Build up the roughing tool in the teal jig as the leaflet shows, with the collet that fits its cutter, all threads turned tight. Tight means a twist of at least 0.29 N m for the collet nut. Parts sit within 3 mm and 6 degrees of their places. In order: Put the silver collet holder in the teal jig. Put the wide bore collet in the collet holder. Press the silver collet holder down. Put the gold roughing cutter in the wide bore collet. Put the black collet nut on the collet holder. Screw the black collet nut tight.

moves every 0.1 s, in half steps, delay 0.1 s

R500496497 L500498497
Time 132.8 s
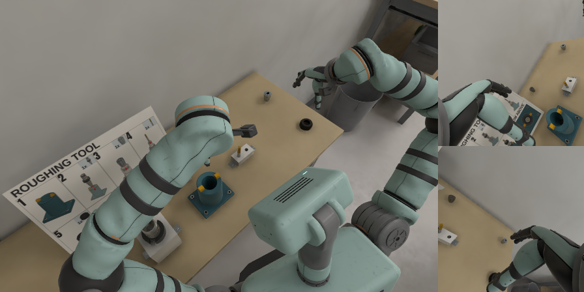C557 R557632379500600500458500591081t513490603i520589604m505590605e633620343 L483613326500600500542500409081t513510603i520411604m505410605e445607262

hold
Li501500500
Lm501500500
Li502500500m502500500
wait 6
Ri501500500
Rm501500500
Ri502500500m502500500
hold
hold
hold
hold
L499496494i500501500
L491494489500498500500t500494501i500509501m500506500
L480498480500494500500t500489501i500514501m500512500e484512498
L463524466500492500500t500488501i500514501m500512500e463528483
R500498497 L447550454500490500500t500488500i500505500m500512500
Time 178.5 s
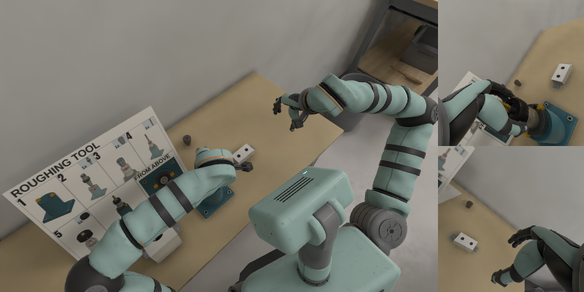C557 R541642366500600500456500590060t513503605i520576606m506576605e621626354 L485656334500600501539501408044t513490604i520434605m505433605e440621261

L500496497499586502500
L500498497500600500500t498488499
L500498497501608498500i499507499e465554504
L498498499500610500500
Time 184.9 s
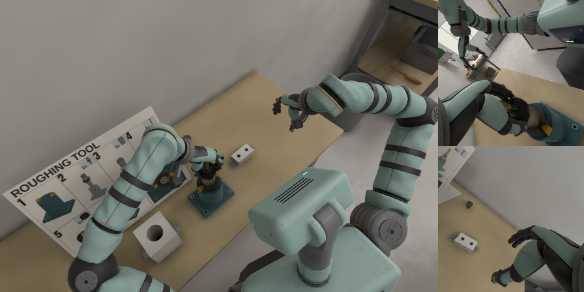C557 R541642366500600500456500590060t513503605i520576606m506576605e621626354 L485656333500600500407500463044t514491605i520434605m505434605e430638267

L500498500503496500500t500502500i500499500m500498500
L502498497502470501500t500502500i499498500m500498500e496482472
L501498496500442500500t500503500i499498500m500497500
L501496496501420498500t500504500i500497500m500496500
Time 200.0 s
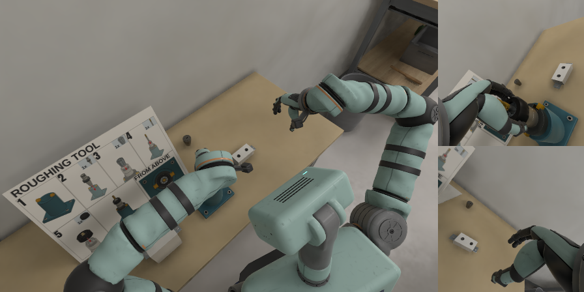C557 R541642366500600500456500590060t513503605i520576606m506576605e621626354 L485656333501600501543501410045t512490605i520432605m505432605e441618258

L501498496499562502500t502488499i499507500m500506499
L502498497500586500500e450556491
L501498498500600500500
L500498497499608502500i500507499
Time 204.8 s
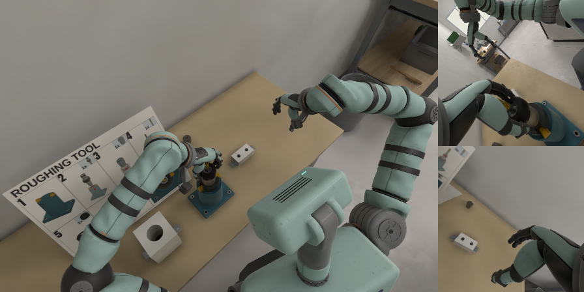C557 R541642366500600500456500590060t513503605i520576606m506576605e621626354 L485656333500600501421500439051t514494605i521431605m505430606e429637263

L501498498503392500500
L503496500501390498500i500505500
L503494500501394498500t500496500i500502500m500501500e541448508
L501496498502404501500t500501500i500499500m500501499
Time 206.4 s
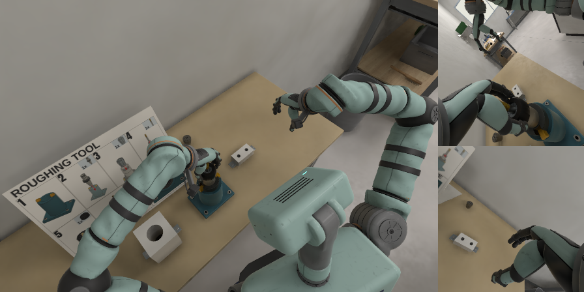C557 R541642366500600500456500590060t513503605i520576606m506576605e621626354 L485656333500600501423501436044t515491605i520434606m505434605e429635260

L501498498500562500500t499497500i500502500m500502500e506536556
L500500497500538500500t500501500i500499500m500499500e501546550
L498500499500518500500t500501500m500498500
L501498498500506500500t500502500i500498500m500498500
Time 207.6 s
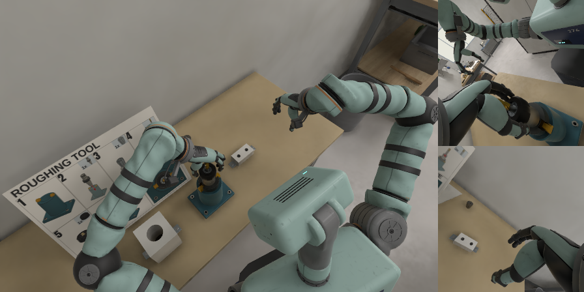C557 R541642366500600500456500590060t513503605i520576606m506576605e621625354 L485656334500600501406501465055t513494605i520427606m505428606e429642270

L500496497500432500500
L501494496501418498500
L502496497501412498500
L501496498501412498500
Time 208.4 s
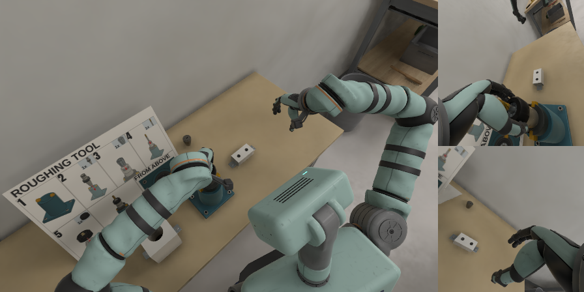C557 R541642366500600500456500590060t513503605i520576606m506576605e621626354 L485657333501600501493501400049t513492605i520430606m505431606e433627256

L503494500502432501500t500501500i500504500m500506500
L504496498500452503500m500501500e531476522
L502496497499480502500i500505499m500500499
L501498496499512502500t500499500i500501500m500503499
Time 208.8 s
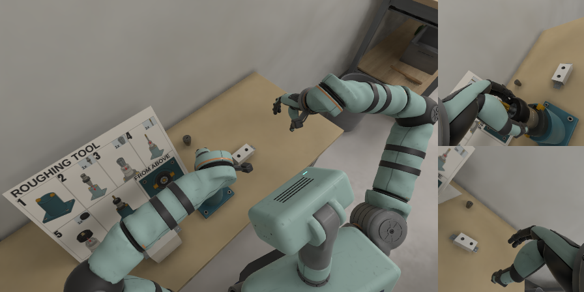C557 R541642366500600500456500590060t513503605i520576606m506576605e621626354 L485656334500600501543501410047t513493605i520433606m505433606e441618258

L501498496500546500500t500494500i499503500m500506499e465536497
L501498496500576500500t500489499i499505499m500507498
L500498497500594503500t501488499i499506499m500508498
L501496496500604503500t500488499i500507499m500509498e458554499
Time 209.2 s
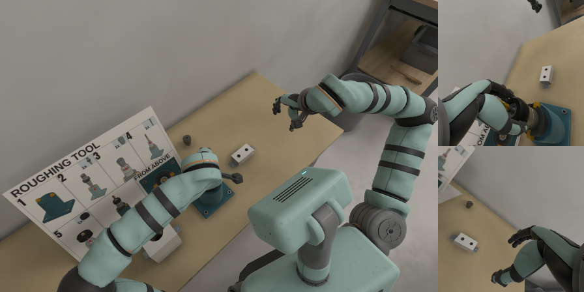C557 R541642366500600500456500590060t513503605i520576606m506576605e621626354 L485657334500600501504501400044t514491605i520434605m505434605e435625257

L500496497500610500500
L498498499500612500500
L500496497500604500500t498489498e494536542
L501496498500594500500
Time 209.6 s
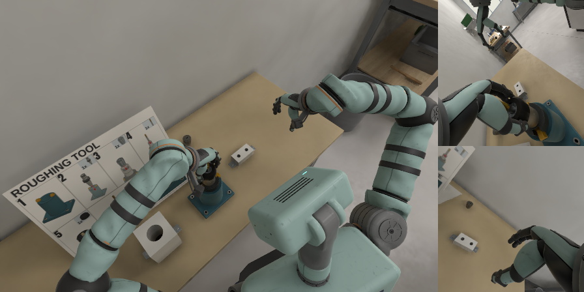C557 R541642366500600500456500590060t513503605i520576606m506576605e621626354 L485656333499600501430500429043t515490605i521435605m505434605e429634259

L500498500500576500500t499494500i499503500m500504500e507530555
L500498497500550500500t500500501i500499500m500499500e505536551
L498498499t500501500
L500498500500494500500t500501500i500498500m500498500
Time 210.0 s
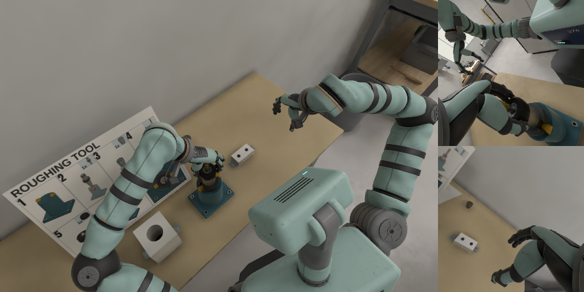C557 R541642366500600500456500590060t513503605i520576606m506576605e621625354 L485657333500600502405501469046t515492605i520434606m505433606e430641269

L501496498500466500500t500502500i500498500m500498500e496484475
L501496496498438499500t500503500i500497500m500497500e497464450
L501496496500416500500t500504500i500497500m500496500
L502496497501400498500t499501500i500496500m500496500
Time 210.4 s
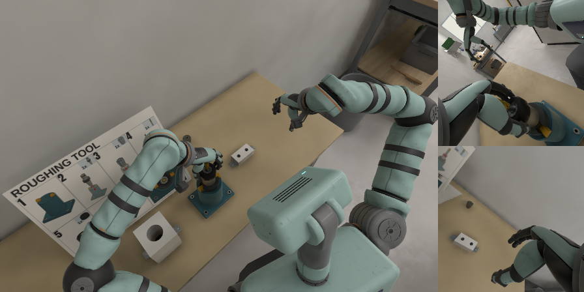C557 R541642366500600500456500590060t513503605i520576606m506576605e621626354 L485657333500600501421500439051t515494605i521431606m505431606e429638264

L501496498501392498500t498496500i499505500m500505500
L501496498501390498500t498496500i499505500m500505500
L503496500501394498500t499496500m500505500e535454503
L503496500502400501500t499496500i500500499m500501500
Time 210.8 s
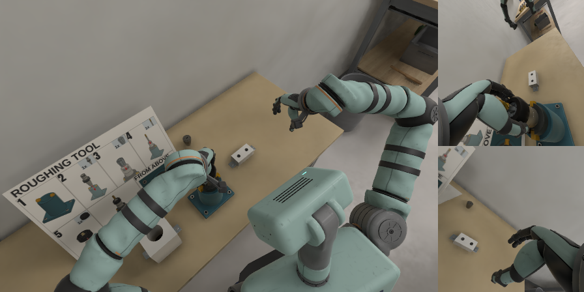C557 R541642366500600500456500590060t513503605i520576606m506576605e621626354 L485657333501600500489500401047t513492605i520433606m505432606e432628256

L501496498502414501500i500499500
L500496497502438501500t500499500i500502500m500502499e537468520
L500496497t501494500i500505500m500505499
L501498498500510500500t502490499i499507499m500507498e489514509
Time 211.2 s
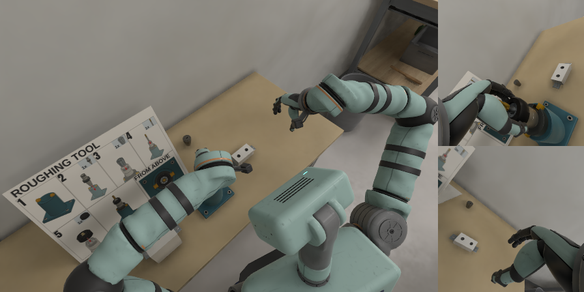C557 R541642366500600500456500590060t513503605i520576606m506576605e621626354 L485656334500600501543501410046t512491605i520433606m505432606e441619258

L501498496500546500500t502489499e466536500
L501498496499574502500t501488498i499506499m500507498
L501498496500594503500
L501498496502606501500t498489499m500507499e458556497
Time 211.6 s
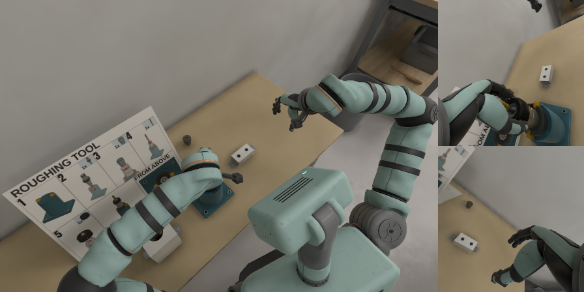C557 R541642366500600500456500590060t513503605i520576606m506576605e621626354 L485657333500600500504500400043t514490605i520434605m505434605e436624258

L500496497500610500500
L498496499500610500500
L500498500500604500500e493538544
L500498500500594500500
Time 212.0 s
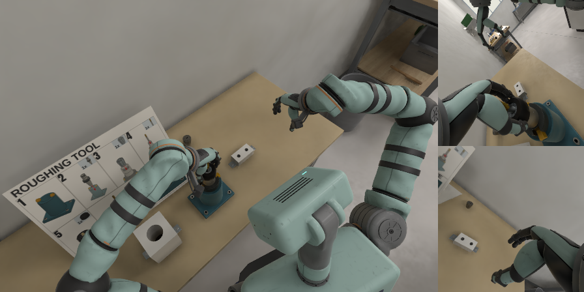C557 R541642366500600500456500590060t513503605i520576606m506576605e621626354 L485656333500600501430500429043t515490605i520434605m505434605e429634259

L500498500500576500500t499494500i500503500m500503500e508526553
L500498500500550500500t499500500i500499500m500499500e507534552
L498498499500526500500t499501500e500538537
L500500497500510500500t499501500i500498500m500498500
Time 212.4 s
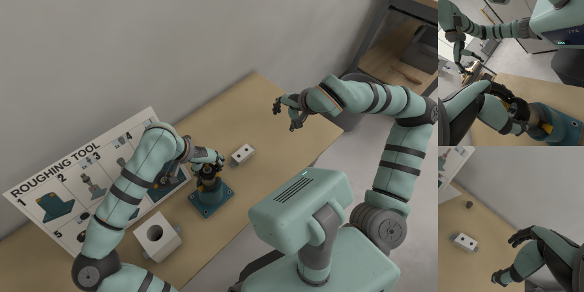C557 R541642366500600500456500590060t513503605i520576606m506576605e621626354 L485656333500600502405501468045t515491605i520434605m505434606e430641269

Lt499502500i500498500m500498500
Lt500503500i500498500m500497500
L501496498t500504500i500497500m500496500
Lt499501500i500496500m500496500
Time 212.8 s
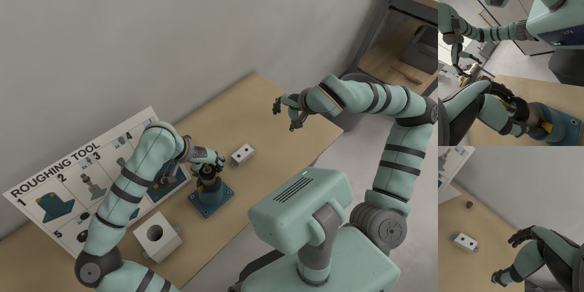C557 R541642366500600500456500590060t513503605i520576606m506576605e621626354 L485657333500600502404501472051t514494605i520431605m505430606e430643271

Li500497500
hold
Lt499499500
L501496498500492500500
L501496498500480500500e499484482
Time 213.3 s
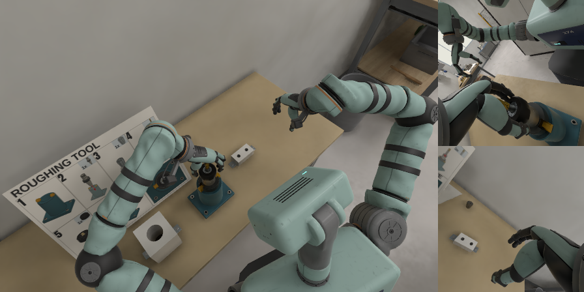C557 R541642366500600500456500590060t513503605i520576606m506576605e621626354 L485657333500600502404501472054t513495605i520428605m505427606e430643271

L501496498500458500500e497468460
L502496497500438500500e498460449
L501496496501424498500
L500496497501416498500
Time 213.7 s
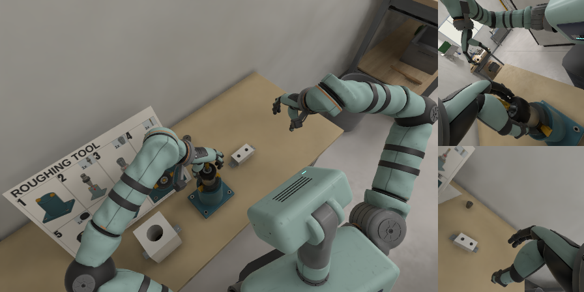C557 R541642366500600500456500590060t513503605i520576606m506576605e621626354 L485657334500600501417500445054t513494605i520428605m505427606e429637263

L501496498501412498500
L503496500501412498500t500499500i500503500m500503500e516470485
L501496498501412498500t500497500i500505500m500505500
L501496498500412500500i500505500m500505500
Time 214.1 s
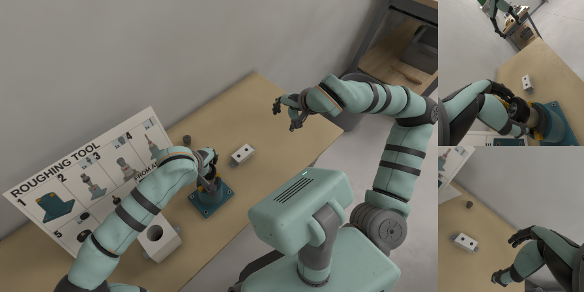C557 R541642366500600500456500590060t513503605i520576606m506576605e621626354 L485657333500600501468501405054t513494605i520428605m505428606e431630256

L502496497500416500500t500496500i500505500m500505500e540456517
L502496497502424501500i500505500m500505500
L501496498502442501500t500501500i500501500m500501500
L501496498502464501500t500497500i500501500m500502499e522486521
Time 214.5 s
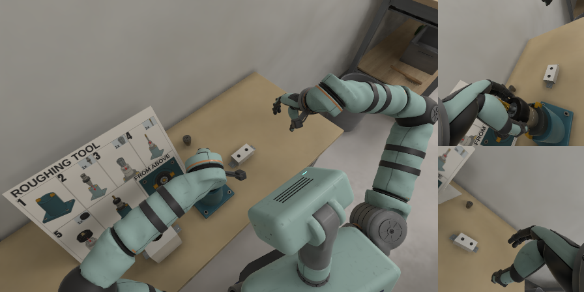C557 R541642366500600500456500590060t513503605i520576606m506576605e621625354 L485657333501600501530501405046t513492605i520433605m505433606e439620257

L502498497499496502500t501492499i499503499m500504498
L500498497499528502500t501488499i499505500m500506499
L500498497500562500500m500506499e459542492
L501498496500586500500t499488499i500506500m500508499
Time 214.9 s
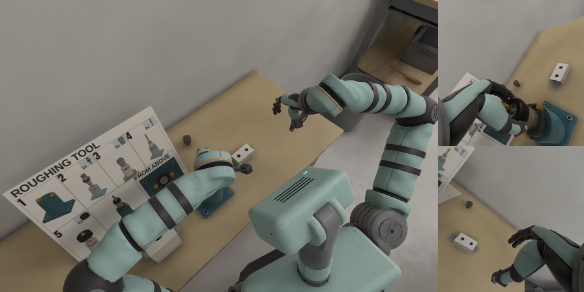C557 R541642366500600500456500590060t513503605i520576606m506576605e621625354 L485657334500600501535501406044t514490605i520434605m505433605e440620259

L500498497499600502500i500507499e453558493
L500498497499608502500
L500498497500612500500
L498498499501610498500e487540535
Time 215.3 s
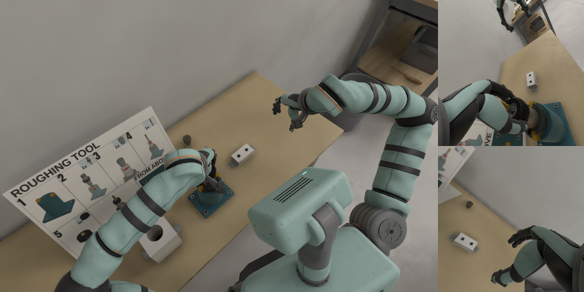C557 R541642366500600500456500590060t513503605i520576606m506576605e621626354 L485657333499600500464500407043t514490605i520435605m505434605e430631257

L498498499501600498500
L500498500500586500500t498491499i499504500m500505499
L500498500500562500500t499497500i500502500m500502500e507532555
L500500500500538500500t499500500i500499500m500499500e500546547
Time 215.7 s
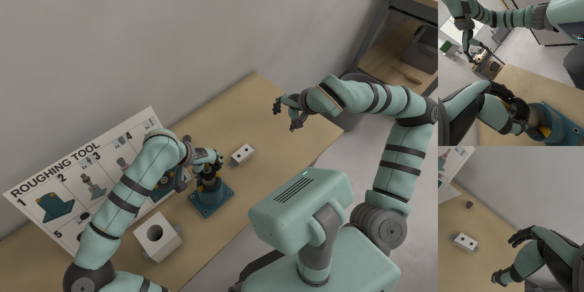C557 R541642366500600500456500590060t513503605i520576606m506576605e621626354 L485656333500600501410501456043t515490605i520435605m505434605e430637265

L500500500500510500500t499501500i500499500
L500498500500484500500t499502500i500498500m500498500e499494492
L501496498500458500500t499502500i500498500m500497500e497470463
L504496495500436500500t500504500i500496500m500496500e499458447
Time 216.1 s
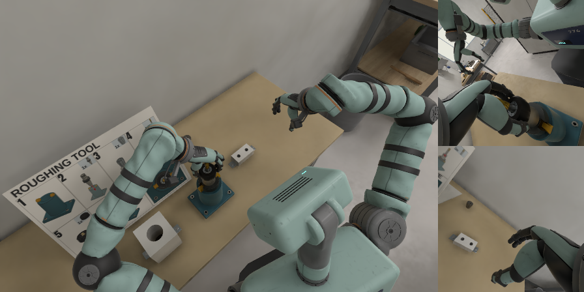C557 R541642366500600500456500590060t513503605i520576606m506576605e621626354 L485657334500600501407501464047t515492605i521432606m505432606e429641269

L501496496500420500500t500503500
L500496497501410498500t498497500i499503500m500504500
L501496498501406498500
L501496498501406498500m500505500e518468489
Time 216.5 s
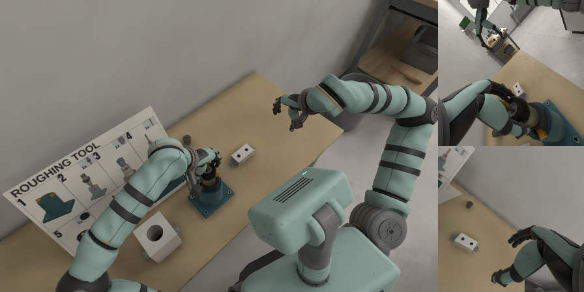C557 R541642366500600500456500590060t513503605i520576606m506576605e621626354 L485657333500600501441501419053t514495605i520430606m505430606e429633258

L501496498501410498500t499496500i500505500m500501500
L501496498500418500500t500501500i500501500
L502496497502438501500t501496500i500502500m500503499
L502496497502462501500t502491499i499504499m500506498e519482511
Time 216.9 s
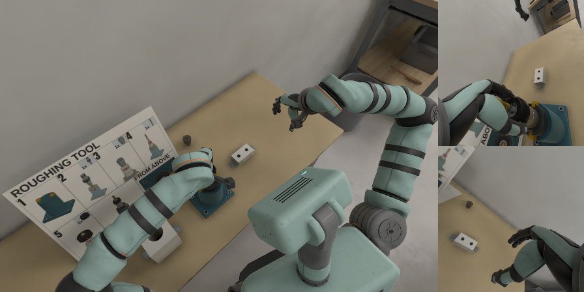C557 R541642366500600500456500590060t513503605i520576606m506576605e621626354 L485657334501600500504500400046t512492605i520434606m505432606e435625256

L500496497502494501500t502488499i499505499m500507498
L500498497502524501500i499506499
L501498496499552502500t501488499i499507499m500507499
L502496497499574502500
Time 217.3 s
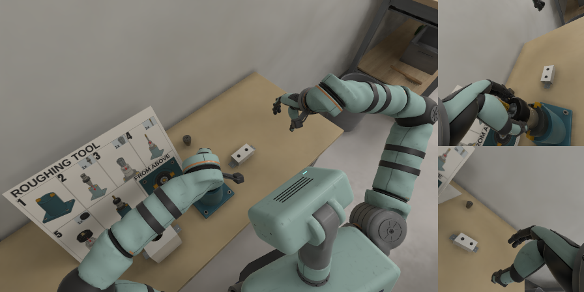C557 R541642366500600500456500590060t513503605i520576606m506576605e621626354 L485657334500600502512502401044t514491605i520434605m505434605e436624256

L501498498500586500500t498489499i500507499e470544508
L501498498500592500500
L501498498500594500500
L501498498500594500500e493532540
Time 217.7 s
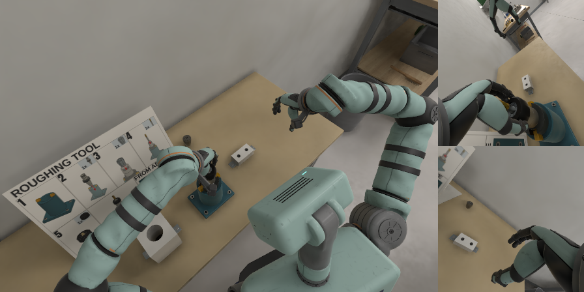C557 R541642366500600500456500590060t513503605i520576606m506576605e621626354 L485657333500600501452501412043t515490605i520434605m505434605e430632257

L500498497502586501500t495488499
L498498499500574500500t495491499i500505500m500505499e504532552
L501498498500554500500t499497500i500501500m500502500e505540558
L501500498500532500500t501500500i500499500m500499500e501542546
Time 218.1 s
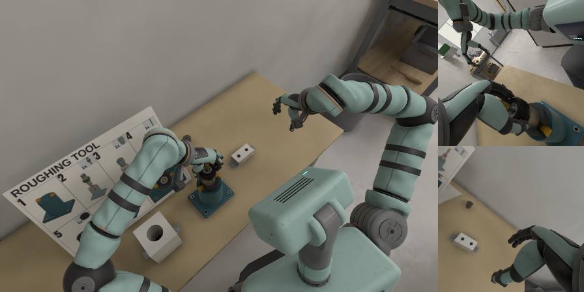C557 R541642366500600500456500590060t513503605i520576606m506576605e621625354 L485657333500600502412501452043t516490605i520435605m505434605e430638266

L500500497499516502500t500501500i500499500m500498500
Lt500502500i500499500m500498500
Lt500503500i500498500m500498500
Lt500504500i500496500m500496500
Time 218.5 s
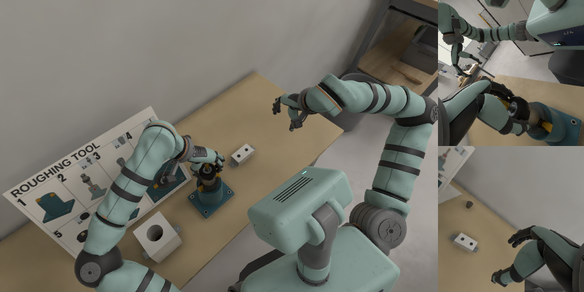C557 R541642366500600500456500590060t513503605i520576606m506576605e621626354 L485657333500600501404501473047t517492605i520432605m504432606e430643271

Lt500502500m500497500
Lt498500500m500496500
Lt497499500m501498500
L503496500t497499500
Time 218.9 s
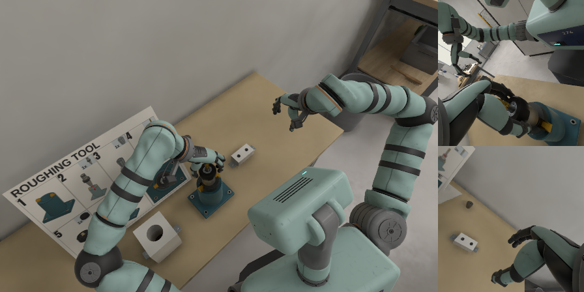C557 R541642366500600500456500590060t513503605i520576606m506576605e621626354 L485657333500600501404501472054t517495605i520428605m504429606e430643271

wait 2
Lt499500500
hold
L501496498500492500500
L501494498500476500500e497486480
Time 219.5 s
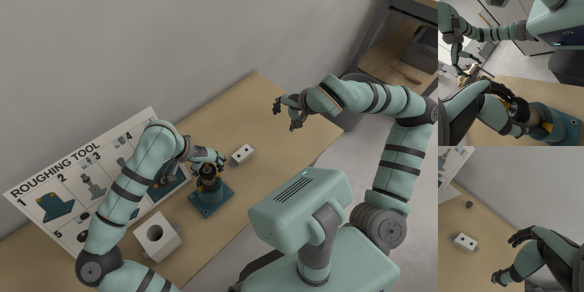C557 R541642366500600500456500590060t513503605i520576606m506576605e621626354 L485657334500600501404500472054t513494605i520428605m505428606e430643271

L501494498500456500500e497468460
L501496498501438498500e497460446
L501496496501430498500
L500496497501430498500
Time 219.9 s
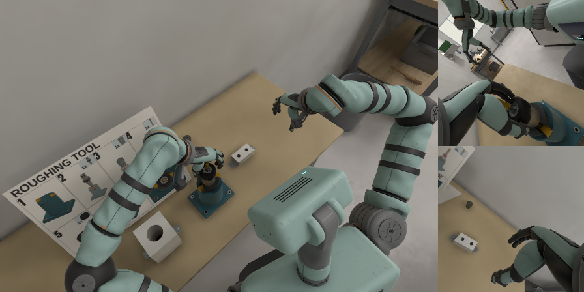C557 R541642366500600500456500590060t513503605i520576606m506576605e621626354 L485657334500600501417501444054t513494605i520428605m505428606e429636263

L501496498503446500500
hold
L501496498500494500500
hold
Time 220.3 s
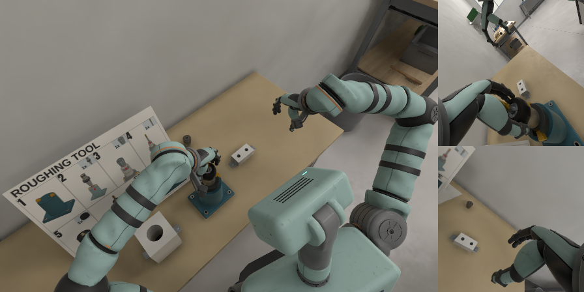C557 R541642366500600500456500590060t513503605i520576606m506576605e621626354 L485656334500600502444501417054t513494605i520428605m505428606e430632257

Lt500496500i500505500m500505500
hold
Li500505500m500505500
Lt500502500i500505500m500505500
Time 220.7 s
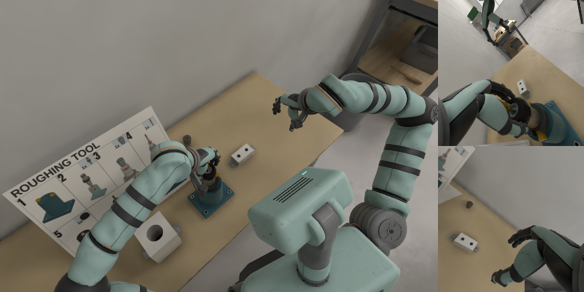C557 R541642366500600500456500590060t513503605i520576606m506576605e621626354 L485656334500600501444501417049t513493605i520432605m505431606e430632257

Li500505500m500506500
Lt500499500i499500500m500501500
Lt500485499i499506499m500506498
Lt501472495i498512498m499512496
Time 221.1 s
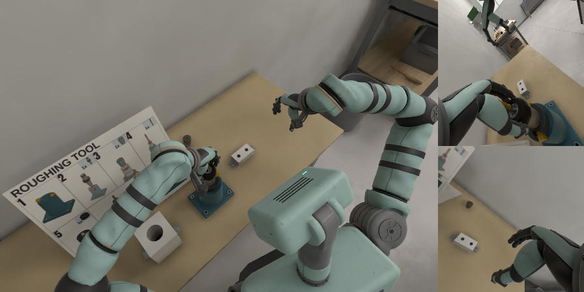C557 R541642366500600500456500590060t513503605i520576606m506576605e621626354 L485656334500600501444501417047t513494605i520435605m505435606e430632257

Lt503464491i498517496m499517494
hold
L500498500500506500500t503464489i498520495m500519493
L500498500500516500500
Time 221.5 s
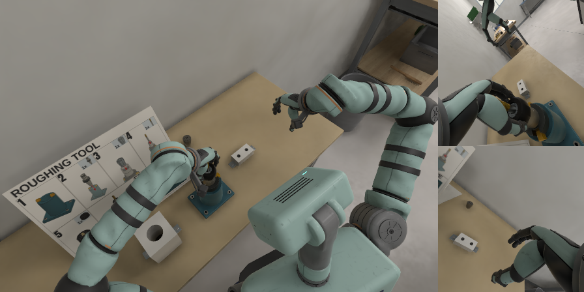C557 R541642366500600500456500590060t513503605i520576606m506576605e621626354 L485656334500600501444501417042t513490605i520436605m505435605e430632257

L501496498500526500500m500519494
L501496498500534500500e497516520
L501498498502538501500t498465490i499520495
L502498497502538501500
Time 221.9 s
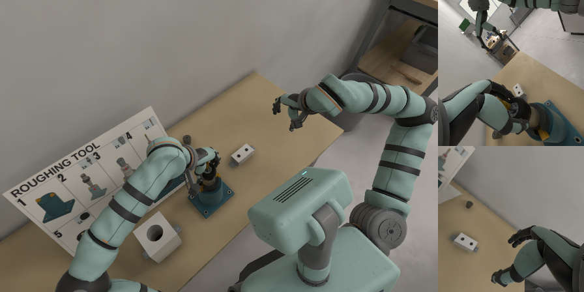C557 R541642366500600500456500590060t513503605i520576606m506576605e621626354 L485656334500600501433501426042t517490605i519435605m505436605e429634260

L502496497500532500500t493464489m501517494
L502496497500526500500
L502498497500520500500
L501498496500516500500t491464489
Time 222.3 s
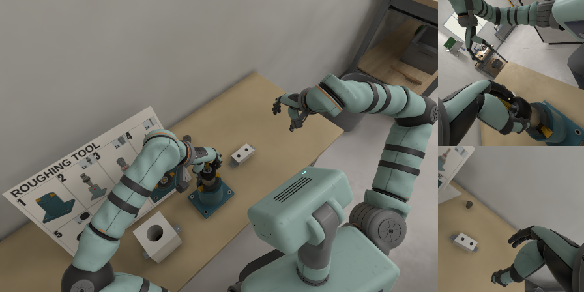C557 R541642366500600500456500590060t513503605i520576606m506576605e621626354 L485656334500600501416501446041t519490605i520436605m505437605e430636263

hold
L501498498500506500500
Lt490464489
hold
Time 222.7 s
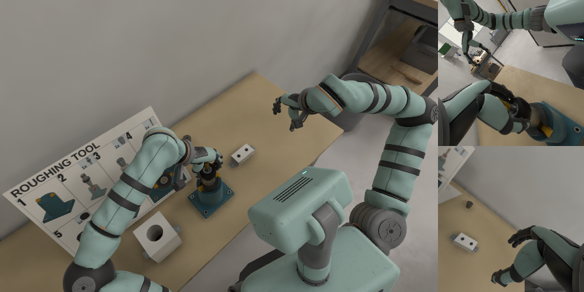C557 R541642366500600500456500590060t513503605i520576606m506576605e621626354 L485656334501600501412501452041t519490605i520436605m505437605e430636264

Lt488464489
hold
L500498497
Lt487464489
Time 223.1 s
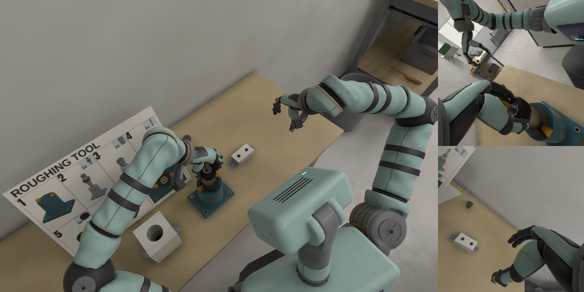C557 R541642366500600500456500590060t513503605i520576606m506576605e621626354 L485656334501600501412501452041t518490605i520436605m505437605e430636264

L500498497
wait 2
L500500497t493471493i499515497m500513496
Lt496490499i500505499m500505499
Lt500501500i500499500m500499500
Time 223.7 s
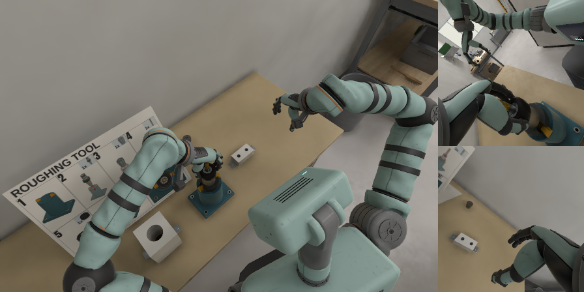C557 R541642366500600500456500590060t513503605i520576606m506576605e621626354 L485656334501600501412501452042t517490605i520435605m504436605e430636264

Lt500501500i500499500
Lt499502500i500499500m501499500
L500494497t499502500i500498500m500498500
L501476498499494502500t499505499i500495500m500495500
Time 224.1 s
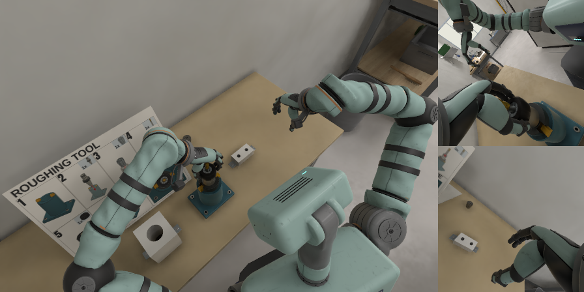C557 R541642366500600500456500590060t513503605i520576606m506576605e621626354 L485657334501600501412501453047t517493605i520433605m505434605e430636264

L501456498499486502500t497508500i500488500m500488500
L502434497500478500500t497505500i500491500m501490500e514480505
L501420496500472500500t497502500i500495500m501494500
L495418489500468500500t498499500
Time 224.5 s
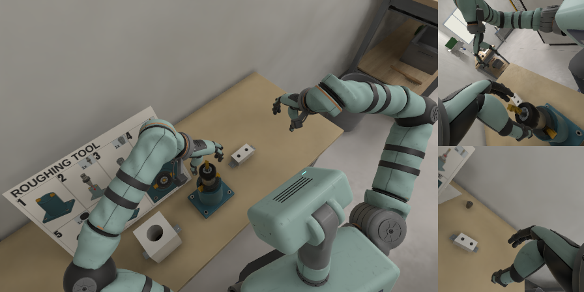C557 R541642366500600500456500590060t513503605i520576606m506576605e621626354 L485646334500600500419500442064t515500605i520423605m505423605e432633264

L490424480500466500500i500501500
L478452466500466500500
L464480451500464500500
L455492440500464500500
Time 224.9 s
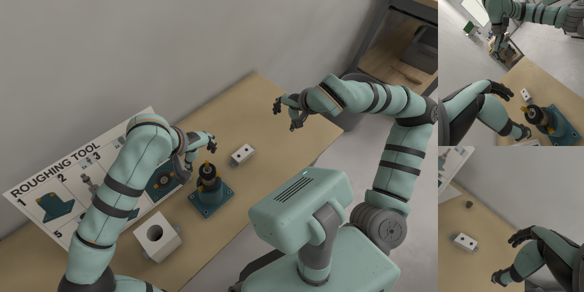C557 R541642366500600500456500590060t513503605i520576606m506576605e621626354 L481633328500600500436500423063t513499605i520423605m506423605e434627259

L451492432500464500500
L449492431499464502500
L451494432499466502500
L455494435499466502500
